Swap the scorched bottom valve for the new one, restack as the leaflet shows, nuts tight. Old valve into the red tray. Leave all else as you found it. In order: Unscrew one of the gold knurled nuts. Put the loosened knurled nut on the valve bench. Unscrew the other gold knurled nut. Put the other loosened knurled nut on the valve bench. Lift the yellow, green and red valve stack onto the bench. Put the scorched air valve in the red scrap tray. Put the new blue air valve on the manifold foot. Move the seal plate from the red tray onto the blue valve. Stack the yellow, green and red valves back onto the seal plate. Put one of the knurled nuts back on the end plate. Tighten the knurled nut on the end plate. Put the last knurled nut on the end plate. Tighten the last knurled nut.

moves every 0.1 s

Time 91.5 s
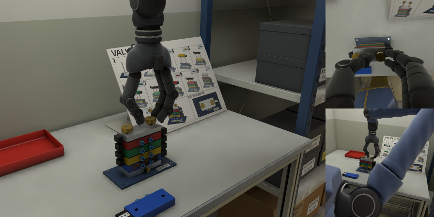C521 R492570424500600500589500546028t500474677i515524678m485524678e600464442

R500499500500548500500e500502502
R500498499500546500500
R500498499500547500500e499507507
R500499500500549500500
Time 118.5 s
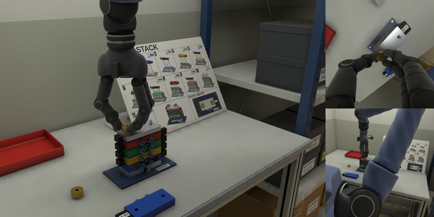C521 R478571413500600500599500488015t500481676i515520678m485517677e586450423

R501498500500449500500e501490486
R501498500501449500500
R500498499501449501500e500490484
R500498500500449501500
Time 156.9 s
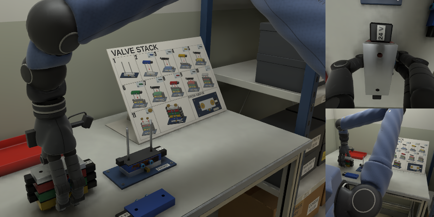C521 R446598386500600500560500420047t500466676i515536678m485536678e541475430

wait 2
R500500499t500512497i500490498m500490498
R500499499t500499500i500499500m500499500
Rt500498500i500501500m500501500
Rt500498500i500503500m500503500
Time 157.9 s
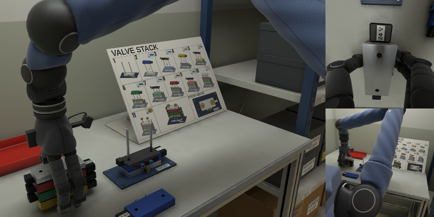C521 R446598386500600500560500420065t500456676i515543678m485543678e541475430

hold
hold
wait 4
R500488498
R500475498
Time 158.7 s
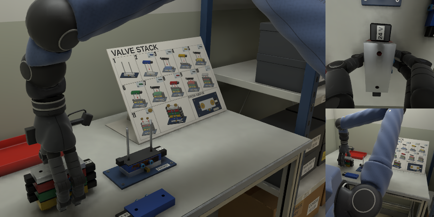C521 R446595386500600500560500420066t500455676i515543678m485543678e541474430

R500464498e512484491
R500460499e513481488
R500463499
R501470499
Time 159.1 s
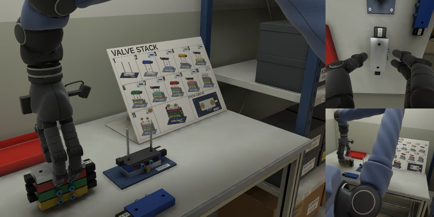C521 R446580386500600500560500420066t500455676i515543678m485543678e547467425

R505482503
R510491507
R520497515
R529500522e529500518
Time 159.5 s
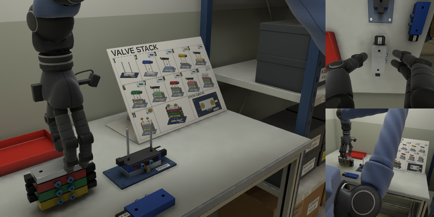C521 R452577391500600500560500420066t500455676i515543678m485543678e553465427

R537501528500499500500e536500521
R540502530e539502523
R541505531e540505524
R540508531500499499500e539507522
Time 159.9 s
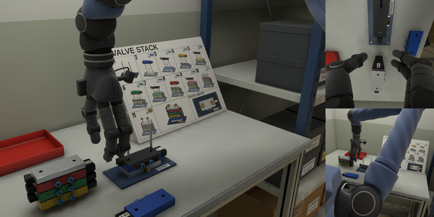C521 R469579405499600500561500421066t500455676i515543678m485543678e570465437

R539509530e539509521
R539512529501499499500e537511521
R532516524e529512519
R523520518500499499500e518513516
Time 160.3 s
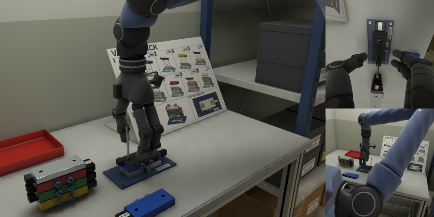C521 R484585416500600500562500422066t500455676i515543678m485543678e586469445

R512523508e506513513
R504524502e496512510
R500518499501500500500
R500511498
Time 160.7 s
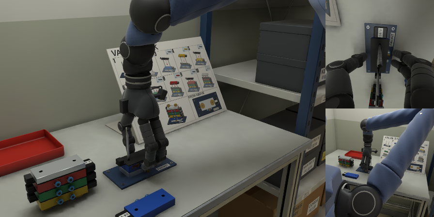C521 R486594418500600500563500422066t500455676i515543678m485543678e587474449

R501505498
hold
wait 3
Rt500504500i500496500m500496500
Rt500505500i500495500m500495500
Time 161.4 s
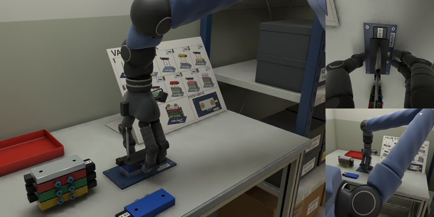C521 R486595418500600500563500422065t500456676i515543678m485543678e586475450

Rt500505500i500495500m500495500
Rt500505500i500495500m500495500
Rt500505500i500495500m500495500
Rt500505500i500495500m500495500
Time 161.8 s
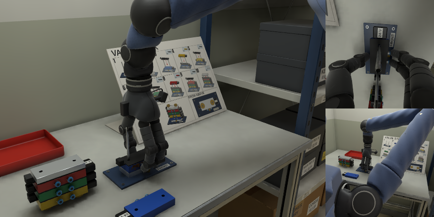C521 R486595418500600500563500422052t500462677i515537678m485537678e586475450

Rt500505500i500495500m500495500
Rt500503499i500498499m500498499
Rt500508498i500494499m500494499
Rt500514496i500489497m500489497
R500497499t500514496
R500491498t500515496i500488497m500488497
R500483498
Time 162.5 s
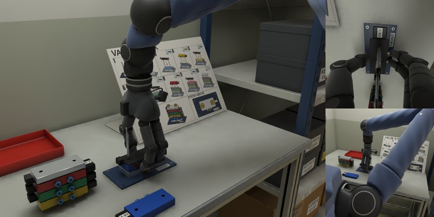C521 R486594418500600500563500422048t500465676i515535678m485535678e587474450

R500473498
R500467499e509487490
R500464499e509485488
R500464499e508486488
